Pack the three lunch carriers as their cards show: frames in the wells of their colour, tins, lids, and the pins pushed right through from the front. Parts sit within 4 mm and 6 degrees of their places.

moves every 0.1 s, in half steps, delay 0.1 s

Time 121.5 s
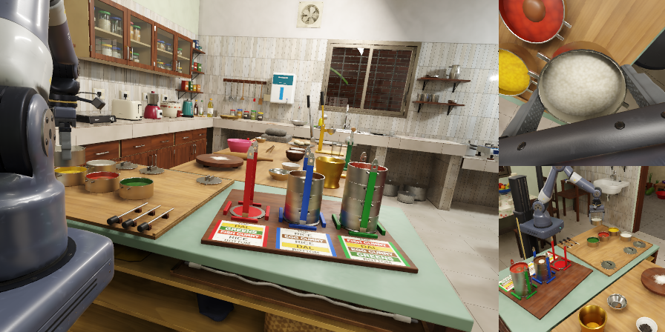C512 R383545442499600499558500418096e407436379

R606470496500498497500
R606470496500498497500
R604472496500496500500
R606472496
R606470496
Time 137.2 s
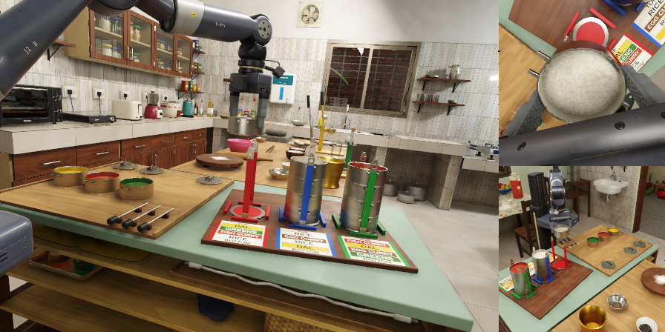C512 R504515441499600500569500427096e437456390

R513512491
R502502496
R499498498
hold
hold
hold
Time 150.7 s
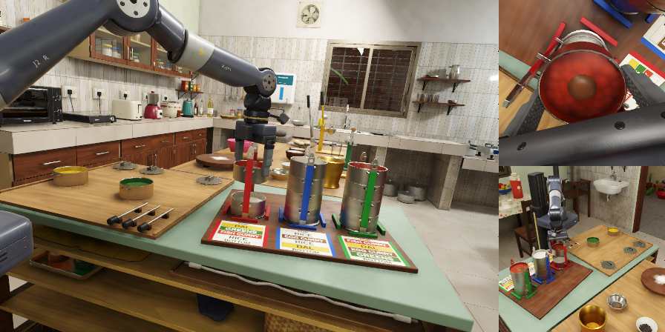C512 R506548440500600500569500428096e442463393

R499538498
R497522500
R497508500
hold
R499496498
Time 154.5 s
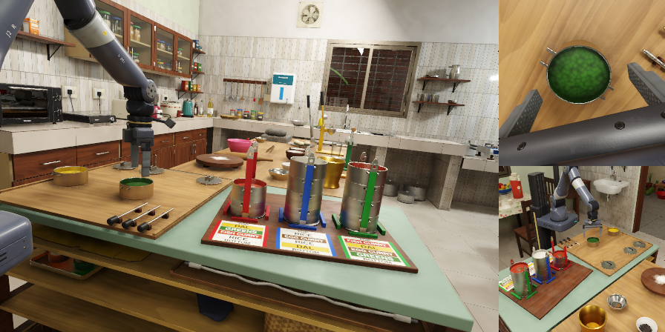C512 R424558456500600499556499417110e401442399

hold
hold
hold
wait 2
R503498498
hold
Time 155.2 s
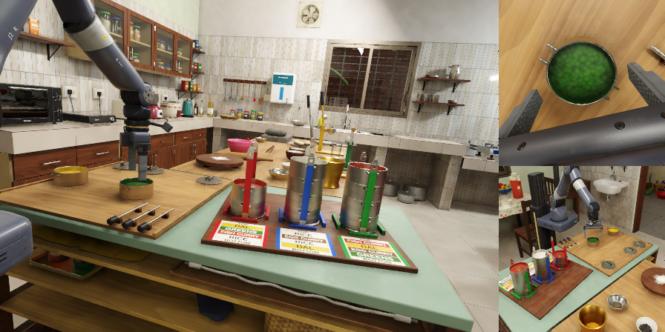C512 R423560456500600499556499417110e401443400

hold
R500500500
hold
R500502500
R499522498
R498544497
R499546496
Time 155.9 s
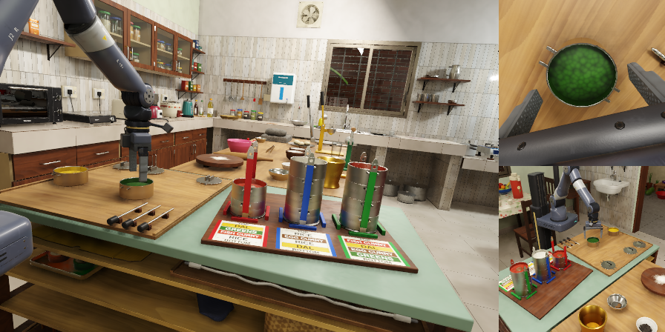C512 R423562457500600499556499417110e401444401

R500534497
R502518499
hold
hold
R500498500500500500474
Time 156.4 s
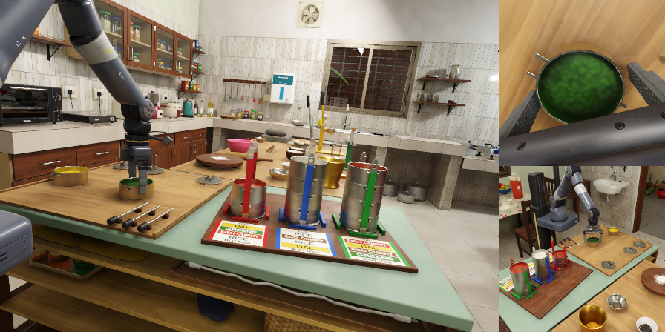C512 R423570456500600499556499417110e403447405

hold
hold
hold
R500494497
R508474497
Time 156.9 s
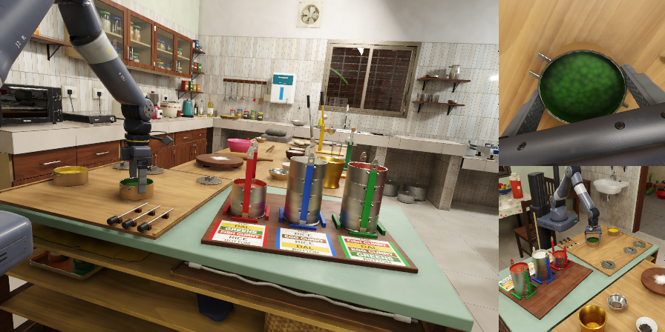C512 R423570457500600499556499417096e403447405

R521450495
R547438490500498500500
R573438484500496500500
R589438482500494500500
R593438481500494500500
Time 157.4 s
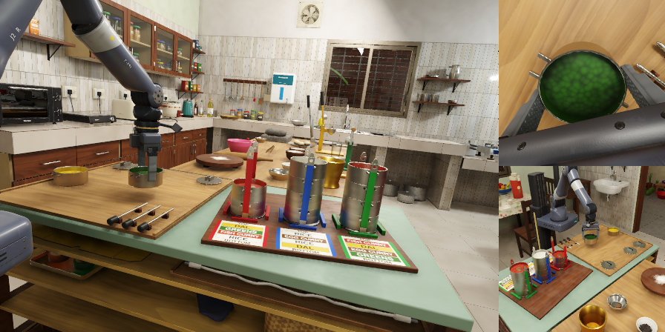C512 R432558454500600499558499418096e405443398

R591438483502494499500
R589440482502496499500
R589440482500496500500
R590440481499494498500
R590440481499494498500
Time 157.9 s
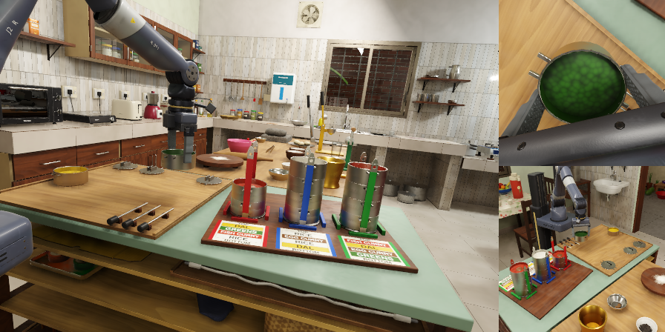C512 R457542449500600500562500421096e413441391

R589440482500496500500
R590438481500496500500
R590438481500494500500
R590440481
R589442482500496497500
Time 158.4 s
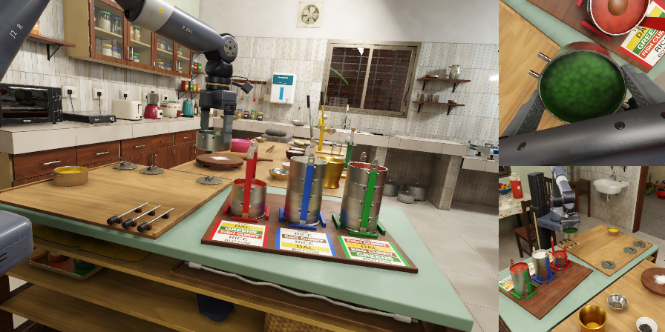C512 R482525444499600499566500425096e423445388

R587450483500494497500
R584462483500494500500
R565490487500496500500
R538512492
R516512495
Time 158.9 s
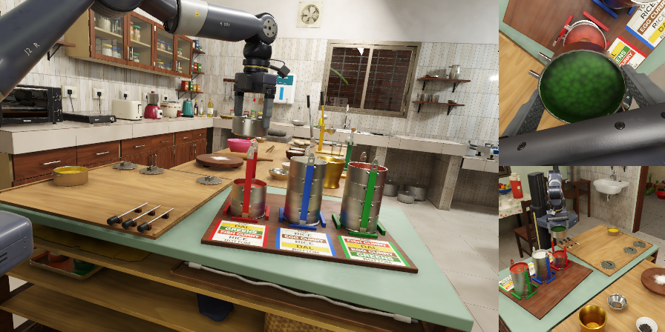C512 R505516440500600499569500428096e438457390

hold
R497498500
R497498500
hold
hold
hold
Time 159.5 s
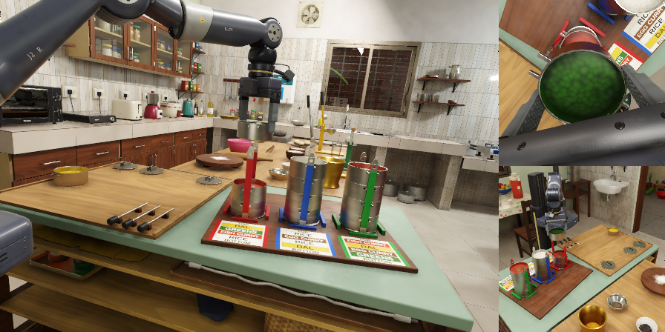C512 R507517439500600499569499428096e438457390

R494498499
hold
R497496500
hold
hold
R499518498
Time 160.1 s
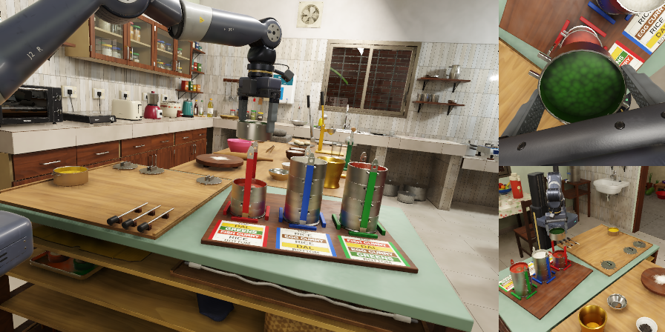C512 R506517440500600499569499428096e438457390

R498540501
R498556501
R497566500
R498572497
R499574498
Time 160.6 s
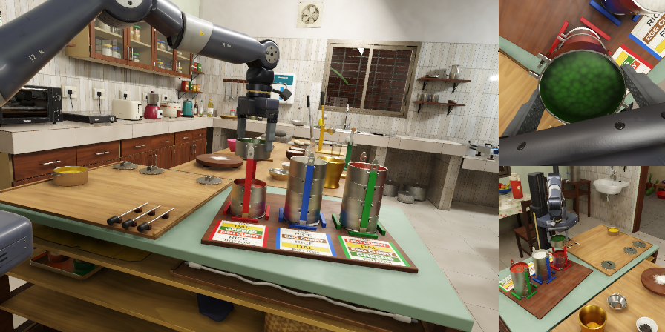C512 R506533440500600499569499428096e439459391

R499568498
R499558498
R499538498
R499524498
R499508498
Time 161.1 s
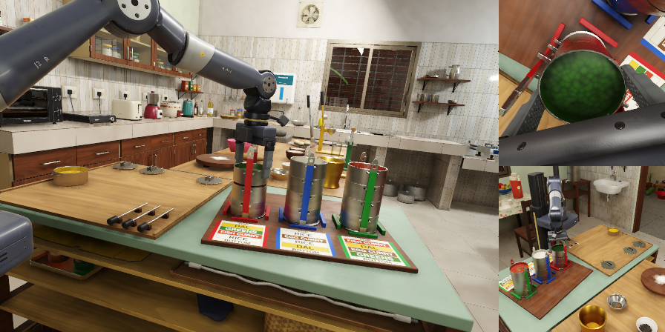C512 R507548440500600499569499428096e442463393

hold
hold
R497498500500500500515
hold
hold
hold
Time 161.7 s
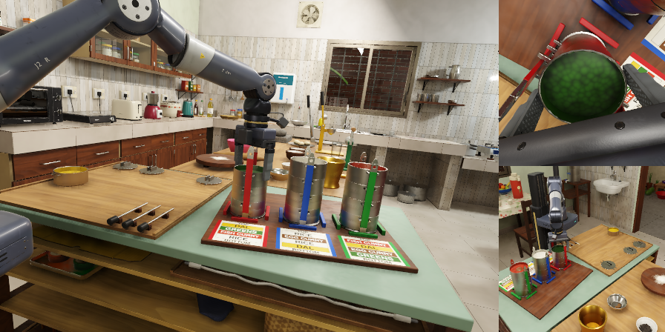C512 R506548440500600499569499428109e442463393

hold
hold
R499482498
R499452498
R493424500
R482404503
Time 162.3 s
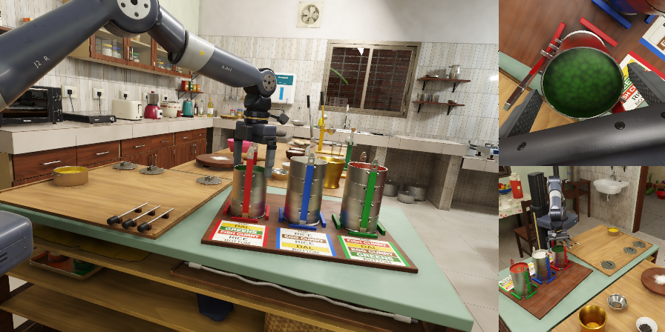C512 R506541440500600499569499428110e440460392

R474408505
R468428504500502500500
R450454509
R422480515500502500500
R401502521500504500500
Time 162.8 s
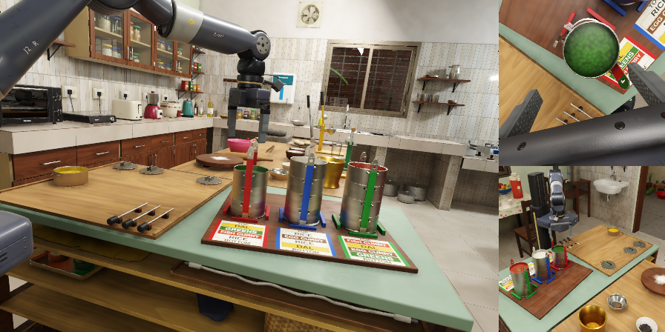C512 R496523442500600499568499427110e430450390

R397516521500504500500
R395522522501504502500
R397524521501504502500
R398524520
R398524520500502500500
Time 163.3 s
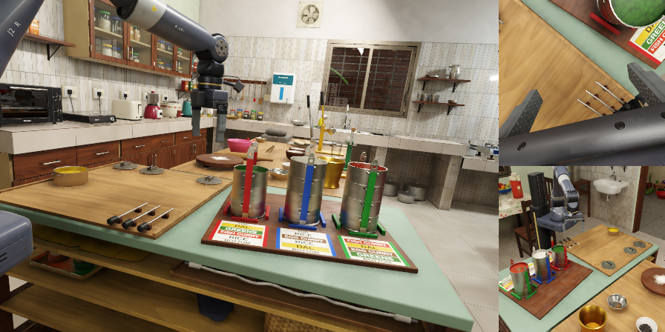C512 R468528449500600500566500425110e415441389

R397524521500504500500
R395524522
R397526521501504502500
R398526520501504502500
R397526521501504502500
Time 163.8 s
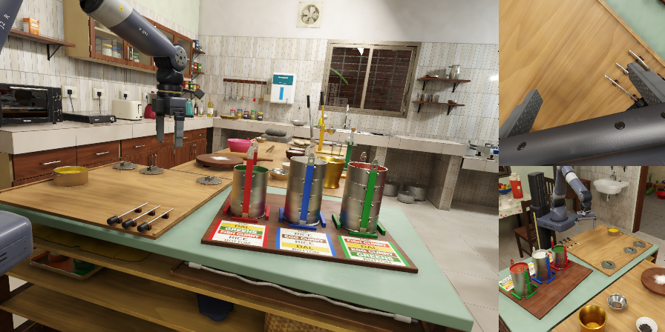C512 R440536455501600500563500422110e403437390

R397524521
R398524523500504500500
R397524521
R397526521500504503500
R397526521
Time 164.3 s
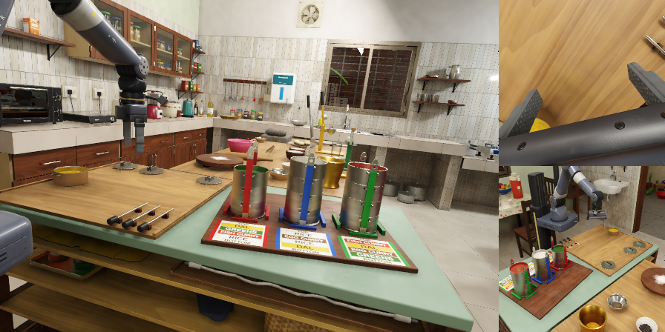C512 R412543462501600500561499420110e393438395

R399526522501502502500
R398524520500504500500
R398524520500504500500
R399526522501504502500
R399526522
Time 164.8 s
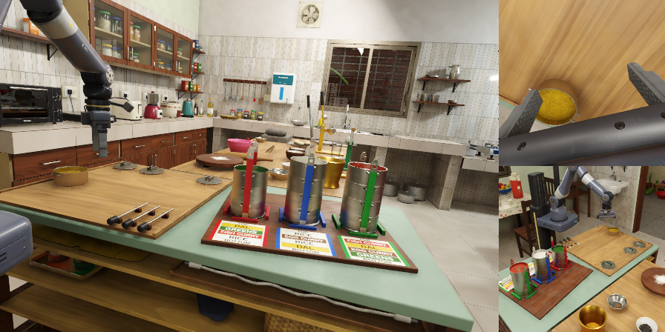C512 R384550468501600500558499418110e381442402

R401526521501502502500
R419530515501502502500
R450536509
R475530503500502500500
R493512500
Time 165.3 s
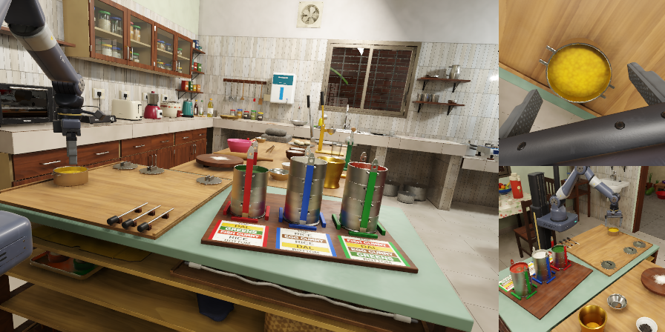C512 R364558473500600500556500417110e373447407

hold
hold
hold
hold
hold
R504498499
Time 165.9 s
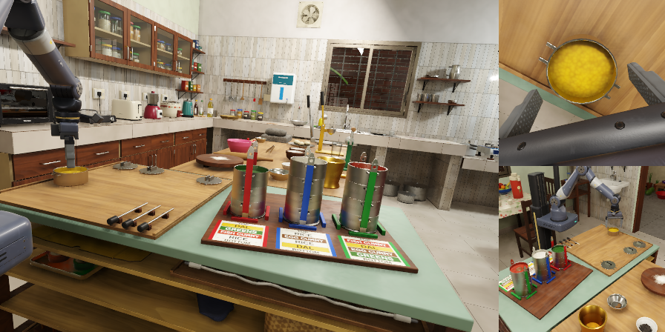C512 R363560473500600500556500417110e372448408

R506498498
hold
hold
hold
R502522499
R502546499
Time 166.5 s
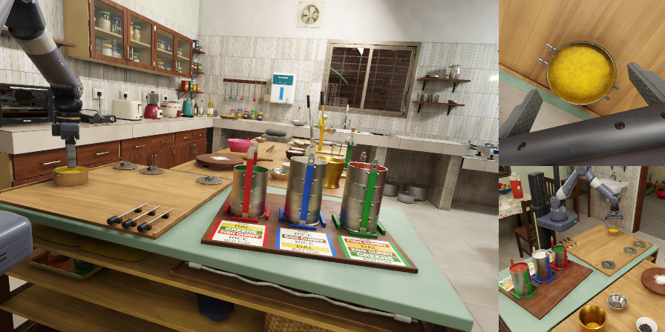C512 R364561473500600500556500417110e372448409

R502550499
R502536499
R502518499
hold
hold
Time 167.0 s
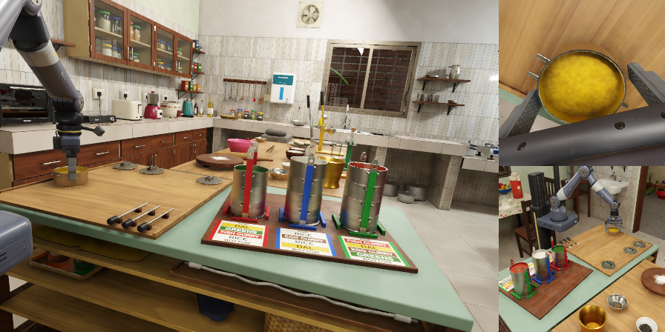C512 R364570474500600500556500417110e372452413

R500498497500498500474
hold
hold
hold
hold
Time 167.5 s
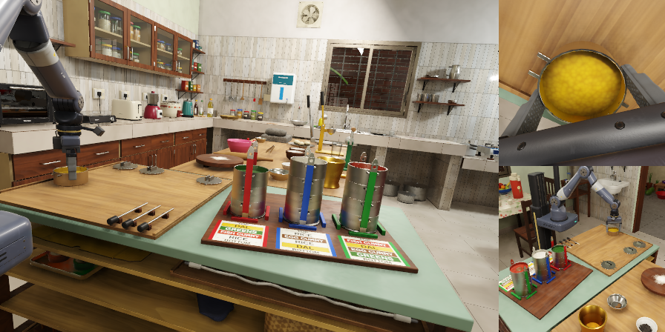C512 R364570473500600500557500418096e372452413

hold
R503494498
R509474496
R519454496
R546448488
R576452482500498500500
R595456477500496500500
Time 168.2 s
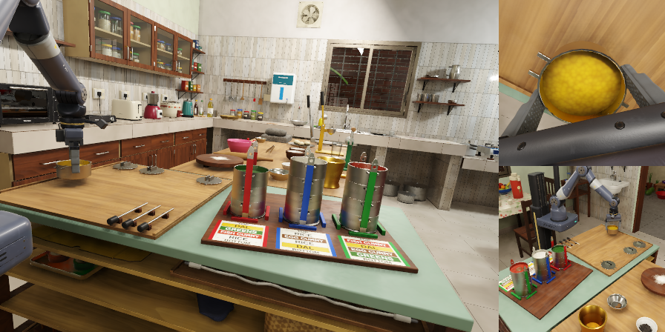C512 R369562472500600500557500418096e375448409

R599460477
R599462477500498500500
R599464477500496500500
R601462475
R597464476502498499500
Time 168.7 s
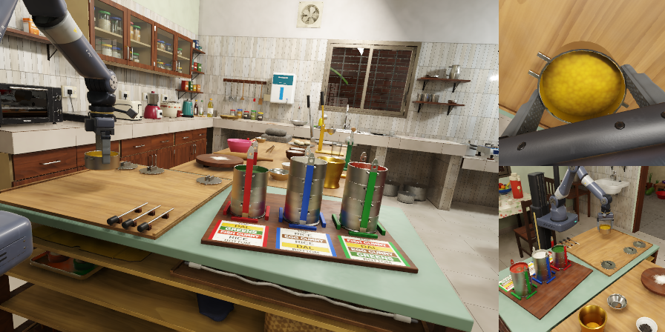C512 R398551465500600500559500420096e390440399

R599462477502496499500
R599462477499496498500
R598462478499496498500
R598464478
R598464478500498500500
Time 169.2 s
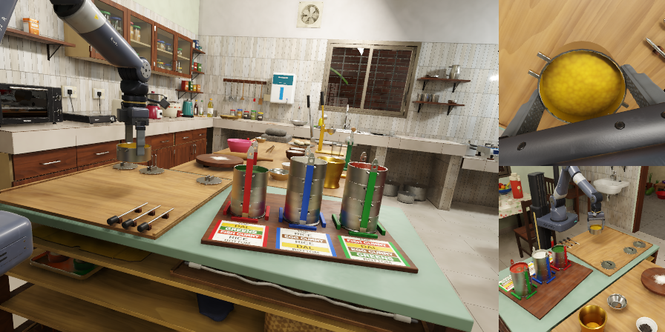C512 R422542460500600500562500421096e398438393

R597464476500496500500
R599462477
R597462476500498500500
R597464476499496498500
R599464477
